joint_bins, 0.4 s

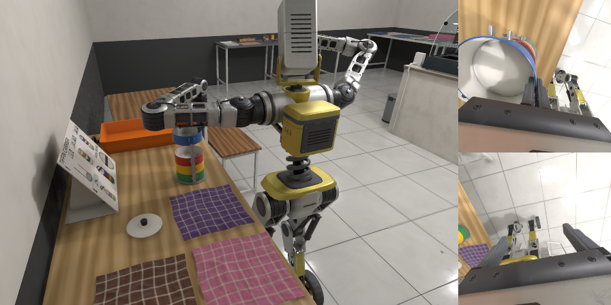R joints 138 51 -108 114 -56 97 -120, 347 -206 372, 0 0 -100, 0 -100 0, 110. L joints 101 84 -91 135 98 -96 52, 292 305 223, 0 0 -100, 1 -100 0, 4. Torso joints 435. Base. Camera -862 620 760, 82 -32 -48, -37 -93 0

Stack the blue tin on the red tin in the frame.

128 128 128 128 128 128 128 255 117 130 121 130 114 140 127 0 128 128 128 128
